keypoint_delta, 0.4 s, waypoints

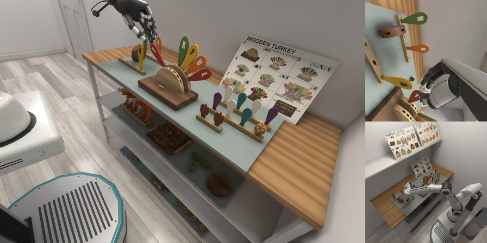R -141 233 870, 60 65 -46, 57 5 82, 24, tips 21 44 177, 33 89 178, 9 89 178, -14 57 94, -31 56 85. Base. Camera 1297, 8 65 76, 99 -12 0

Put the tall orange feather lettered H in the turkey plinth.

R537421564445559545448554544t500500500i500500500m500500500r500500500l500500500 B500500500
